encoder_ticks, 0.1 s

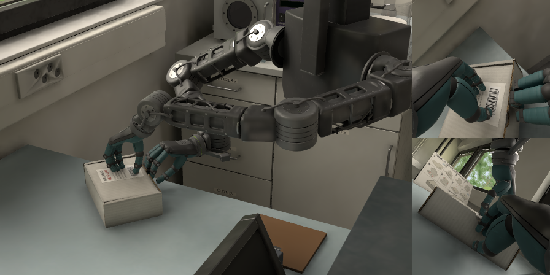R joints 38 55 -78 129 -37 -80 95, 509 -185 40, 71 -10 -70, 69 -9 72, 17, tips 15 30 124, 21 63 125, 4 63 125, -12 64 121. L joints 83 -6 -87 57 82 -53 -6, 582 -210 83, 5 3 -100, -38 92 1, 36, tips 15 -21 124, 21 -71 125, 4 -72 126, -12 -73 122. Torso joints 270. Base. Camera 1294 1048 859, -55 -71 -43, -79 62 -1
2476,2673,1159,3514,1632,1137,3130,17,15,30,124,21,63,125,4,63,125,-12,64,121,2991,1985,1063,2702,2981,1447,1982,36,15,-21,124,21,-71,125,4,-72,126,-12,-73,122,270,0,0,2048

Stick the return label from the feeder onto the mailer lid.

2476,2674,1159,3514,1633,1136,3130,18,15,31,125,21,63,125,4,65,126,-12,63,121,2989,1994,1057,2724,2973,1442,1999,35,15,-21,125,21,-70,125,4,-72,125,-12,-73,122,270,0,0,2048
